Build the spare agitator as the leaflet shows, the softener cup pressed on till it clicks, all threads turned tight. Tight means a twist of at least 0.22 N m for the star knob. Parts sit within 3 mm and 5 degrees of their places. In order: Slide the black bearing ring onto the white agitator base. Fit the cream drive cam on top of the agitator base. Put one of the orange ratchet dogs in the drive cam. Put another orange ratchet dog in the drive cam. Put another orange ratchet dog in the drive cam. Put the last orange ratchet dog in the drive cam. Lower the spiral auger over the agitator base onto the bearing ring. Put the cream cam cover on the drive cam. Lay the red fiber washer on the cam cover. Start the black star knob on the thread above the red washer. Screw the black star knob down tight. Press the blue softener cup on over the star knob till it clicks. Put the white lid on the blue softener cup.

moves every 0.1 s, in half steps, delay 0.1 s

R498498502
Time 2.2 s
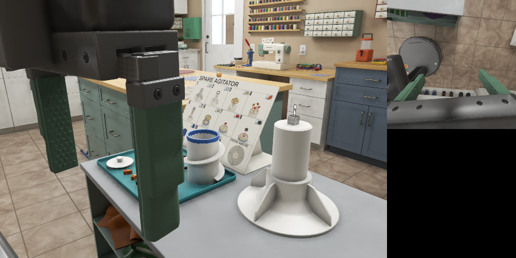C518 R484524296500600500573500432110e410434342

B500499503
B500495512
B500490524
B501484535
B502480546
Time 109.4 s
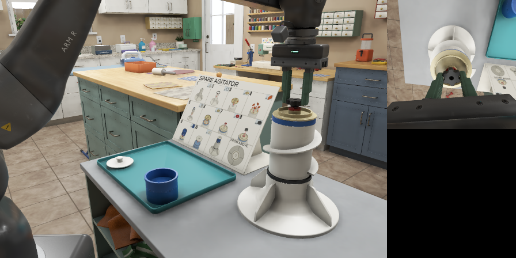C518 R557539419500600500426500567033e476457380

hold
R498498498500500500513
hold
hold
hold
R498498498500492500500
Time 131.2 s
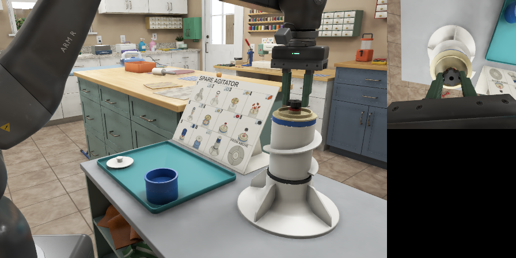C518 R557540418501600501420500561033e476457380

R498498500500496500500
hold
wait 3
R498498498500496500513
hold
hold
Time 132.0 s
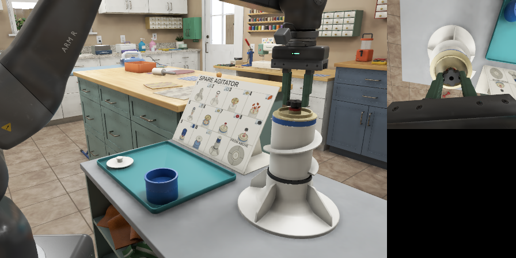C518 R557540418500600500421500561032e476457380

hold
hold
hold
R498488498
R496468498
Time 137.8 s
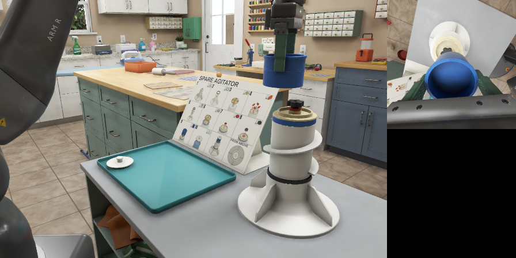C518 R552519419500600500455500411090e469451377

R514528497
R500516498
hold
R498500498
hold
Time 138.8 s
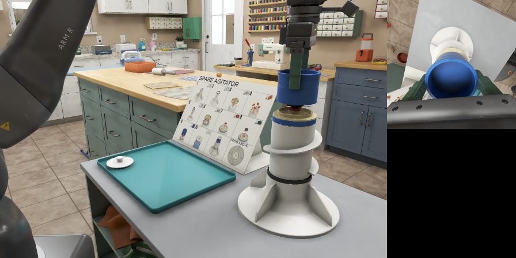C518 R558530418500600500455501411090e475455379

R498524498
R498518498
R498512498
R498512498
R498512498
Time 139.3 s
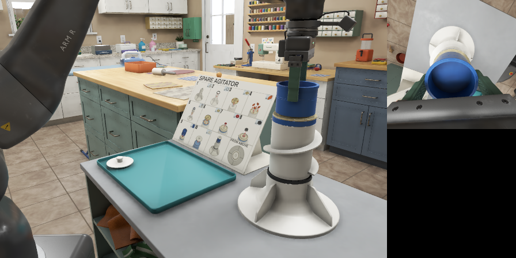C518 R558535418500600500455500411090e475456379

R498514498
R498518498
R498526498
R498530498
R498536498
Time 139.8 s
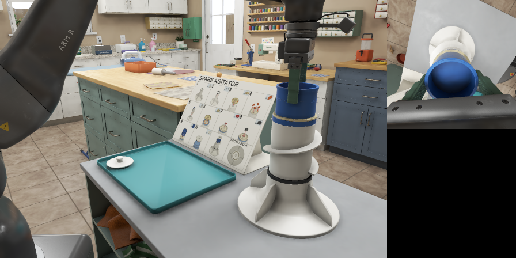C518 R558536418501600501455501411090e476456380

hold
R498534498
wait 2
R498524498
R498514498
R498506498
R498498498
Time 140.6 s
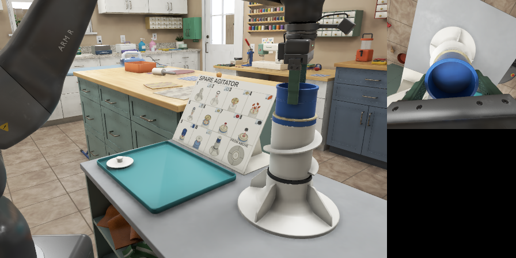C518 R558536418502600501455502411090e475456379

R498496498
hold
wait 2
R498498498498500502510
hold
hold
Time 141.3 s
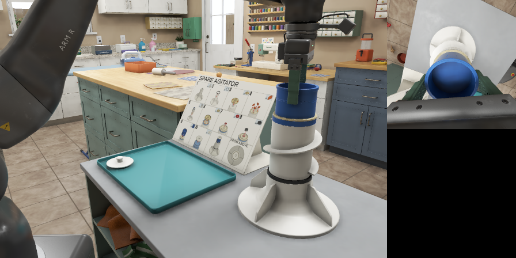C518 R558536418501600501455502411090e475456379

hold
hold
hold
R496496496
R496480496
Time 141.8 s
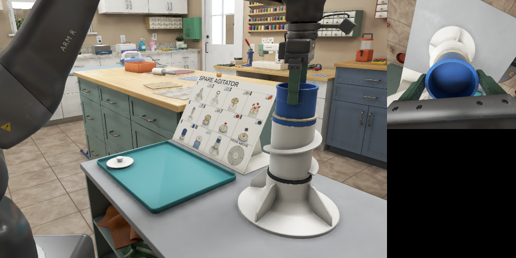C518 R558536418500600501455501411100e475456379

R498462498
R494448501
R484444505500498500494
R450458524500492500500
R416482545500484500488
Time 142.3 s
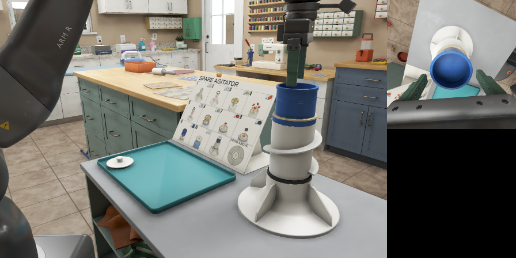C518 R553524420500600501457501410100e471453379

R393510557500478500500
R387532560500478500494
R385548560500478500500
R387554560500478500495
R389558558500478500500
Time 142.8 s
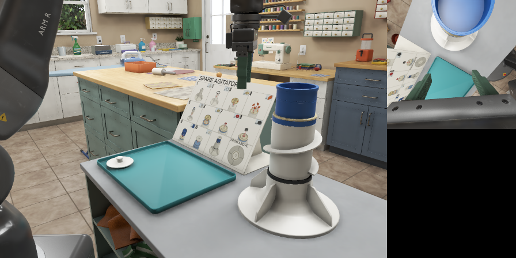C518 R527532435501600500474500403077e458447380

R391560558502478502494
R390562556502480502500
R392562555500480500495
R392564555500480500500
R392566555500478500495
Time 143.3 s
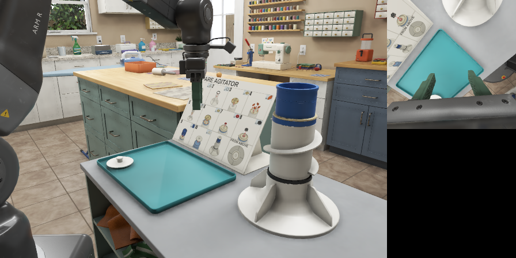C518 R498549451500600500494500400066e446446387

R394566555502478500500
R394566555502480502494
R394566555500480502500
R394566555500480500495
R394568555502480500500
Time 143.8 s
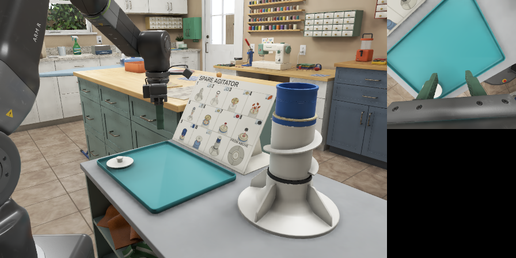C518 R470567466500600500513500401050e437451399

R396568553502480500490
R396570553500480502500
R398570553500480502500
R410566548502482500500
R425558539502486500500
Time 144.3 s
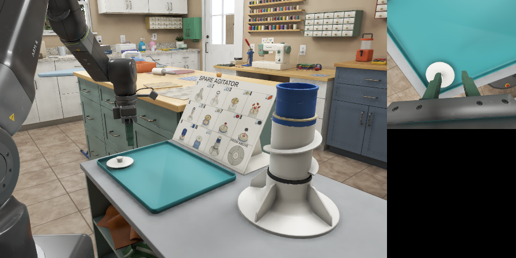C518 R441588482500600500532500405040e422465417

R450546526500490502500
R471532515500494502500
R488516505
hold
R500498498502500500500
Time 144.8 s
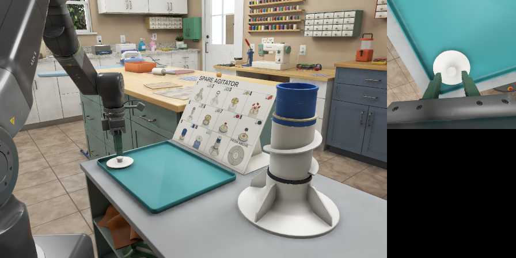C518 R433595486500600500537500407040e418470423

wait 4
R502498498
hold
R502500498
hold
hold
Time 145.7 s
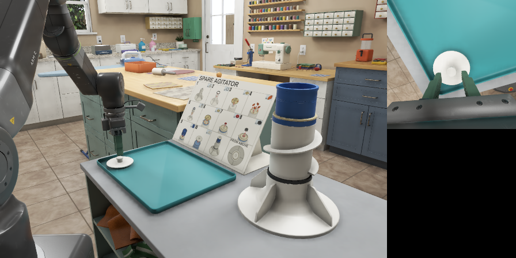C518 R433596486500600501537501407040e418470422

R500498500
R500506500
R500522498
R500534498
R500532498
R500522498500500500474
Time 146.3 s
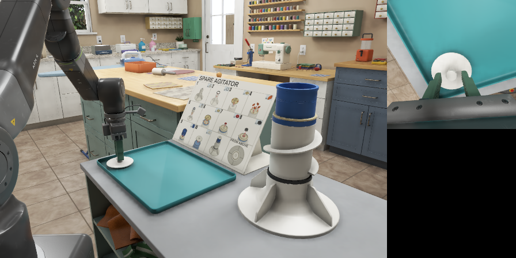C518 R433602486500600501537501407040e418474425

hold
hold
hold
hold
hold
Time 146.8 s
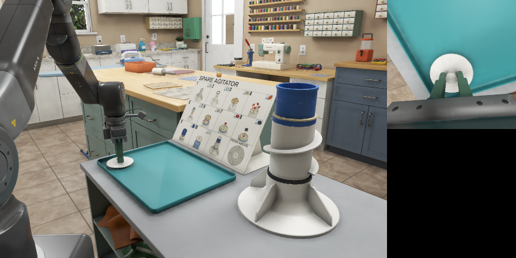C518 R433603486500600500537500407022e418475426

R502490498
R509474493
R527454484500500500490
R550440470
R573430460
R586424452
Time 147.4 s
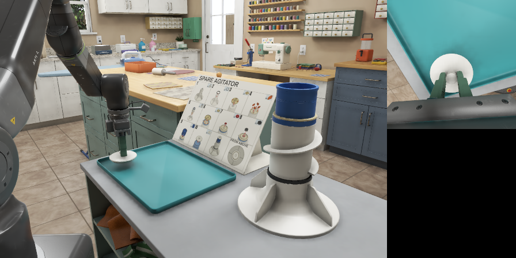C518 R439594483500600501537501407022e421468421

R594422448
R596422446
R596422448
R596422446
R596422446
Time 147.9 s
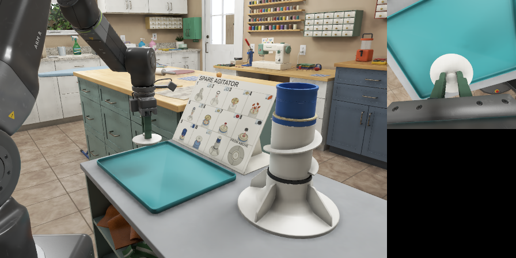C518 R466572468499600501537501407021e436453402

R594422446
R594424446
R596424446
R596424448
R596424446
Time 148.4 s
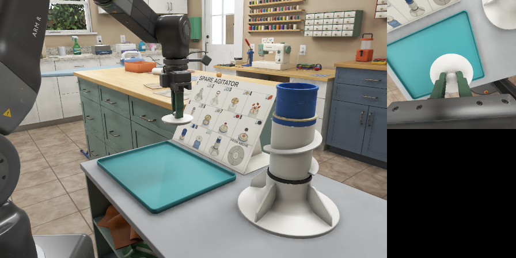C518 R489554455499600501537501407021e443447391

R596424446
R596426446
R598428445
R598430443
R599432443
